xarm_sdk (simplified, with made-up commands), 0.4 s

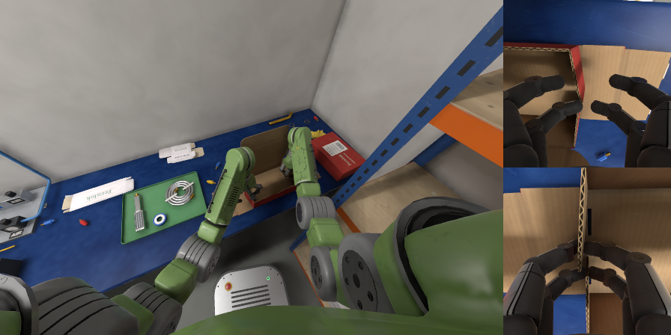R 549 -288 29, -4 -1 -100, -28 96 0, 0, tips 18 -11 148, 18 1 137, -18 7 140, -18 -7 140. L 445 -43 78, 1 -4 -100, -27 96 -4, 48, tips 18 32 138, 18 -32 132, -18 -13 136, -18 13 137. Base. Head -10 54. Camera 104 -14 752, 58 -10 -81, -17 -99 0
right.set_servo_cartesian([548.7, -288.4, 28.8, 180.0, -2.6, -163.8])
right.set_gripper_position(0)
right.move_thumb(18.0, -11.4, 147.7)
right.move_index(18.4, 1.4, 137.3)
right.move_middle(-18.4, 6.9, 139.7)
right.move_ring(-18.4, -6.7, 139.6)
left.set_servo_cartesian([445.4, -43.1, 78.5, -177.9, -0.2, -164.2])
left.set_gripper_position(326)
left.move_thumb(18.4, 32.3, 137.7)
left.move_index(18.4, -32.1, 131.5)
left.move_middle(-18.4, -12.7, 136.5)
left.move_ring(-18.4, 12.8, 136.6)
base.move(0.0, 0.0, 0.0)
head.move(-9.5, 53.8)

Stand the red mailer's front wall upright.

right.set_servo_cartesian([545.3, -279.8, 23.1, 179.5, -3.0, -163.8])
right.move_thumb(18.2, 8.3, 138.4)
right.move_index(18.4, -13.4, 129.2)
right.move_middle(-18.4, -4.4, 134.6)
right.move_ring(-18.4, 4.3, 134.6)
left.set_servo_cartesian([427.6, 42.1, 56.5, -173.0, 0.0, -171.0])
left.set_gripper_position(305)
left.move_thumb(18.4, 32.7, 131.8)
left.move_index(18.4, -27.8, 130.0)
left.move_middle(-18.4, -28.8, 131.0)
left.move_ring(-18.4, 28.7, 131.1)
base.move(0.0, -0.1, 0.0)
